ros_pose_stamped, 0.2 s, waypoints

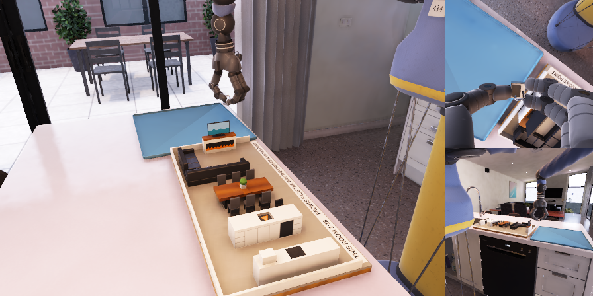R 662 -367 150, -5 1 -100, -51 86 3, 17, tips 0 -22 159, 15 18 160, -15 18 160. Base. Camera 991 678 515, -25 -86 -45, -96 29 -3
pose: {position: {x: 0.6617, y: -0.3672, z: 0.1497}, orientation: {x: 0.263, y: -0.965, z: -0.010, w: 0.021}}
gripper: {position: 0.0175}
thumb: {thumb_x: 0.0000, thumb_y: -0.0219, thumb_z: 0.1586}
index: {index_x: 0.0152, index_y: 0.0181, index_z: 0.1603}
middle: {middle_x: -0.0152, middle_y: 0.0181, middle_z: 0.1602}
base: {forward: 0.0000, left: 0.0000, turn_left: 0.000}

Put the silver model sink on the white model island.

pose: {position: {x: 0.6682, y: -0.3308, z: 0.1503}, orientation: {x: 0.342, y: -0.939, z: -0.008, w: 0.022}}
gripper: {position: 0.0027}
thumb: {thumb_x: 0.0000, thumb_y: -0.0189, thumb_z: 0.1576}
index: {index_x: 0.0152, index_y: 0.0141, index_z: 0.1583}
middle: {middle_x: -0.0152, middle_y: 0.0150, middle_z: 0.1590}
